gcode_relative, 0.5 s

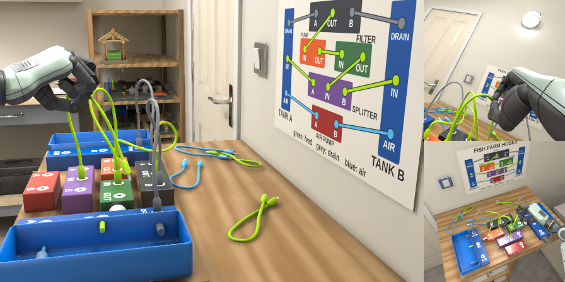R 655 39 237, 67 45 -58, 64 4 77, 0, tips 22 46 130, 25 63 132, 8 54 75, -14 52 67. Base. Camera 682 -835 371, 22 94 -25, 97 -23 0

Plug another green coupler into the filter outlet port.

G91 G1 X-10.2 Y-8.9 Z-1.9 A1.3 B1.9 C-10.6 S0.0
